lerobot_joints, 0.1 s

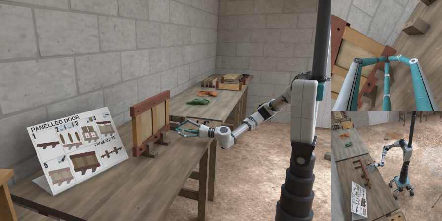R joints 48 36 -89 95 -53 -58 -66, 705 -31 896, 98 19 -1, -1 0 -100, 7, tips 0 -9 198, 9 6 199, -8 6 199. Torso joints 328. Base. Camera -79 1221 1439, 55 -79 -28, -82 -57 0
{"j1.pos": 48.4, "j2.pos": 35.7, "j3.pos": -89.3, "j4.pos": 95.2, "j5.pos": -53.1, "j6.pos": -58.1, "j7.pos": -66.0, "grip.pos": 4, "thumb_x.pos": 0.0, "thumb_y.pos": -9.2, "thumb_z.pos": 198.2, "index_x.pos": 9.2, "index_y.pos": 6.2, "index_z.pos": 198.6, "middle_x.pos": -8.3, "middle_y.pos": 5.7, "middle_z.pos": 198.5, "t1.pos": 328.0, "forward.pos": 0.0, "left.pos": 0.0, "turn_left.pos": 0.0}

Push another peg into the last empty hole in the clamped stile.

{"j1.pos": 48.5, "j2.pos": 34.8, "j3.pos": -89.2, "j4.pos": 93.5, "j5.pos": -53.9, "j6.pos": -57.6, "j7.pos": -65.0, "grip.pos": 10, "thumb_x.pos": 0.0, "thumb_y.pos": 9.4, "thumb_z.pos": 190.7, "index_x.pos": -15.8, "index_y.pos": -9.8, "index_z.pos": 186.5, "middle_x.pos": 15.6, "middle_y.pos": -8.4, "middle_z.pos": 186.6, "t1.pos": 328.1, "forward.pos": 0.2, "left.pos": 0.2, "turn_left.pos": 0.0}
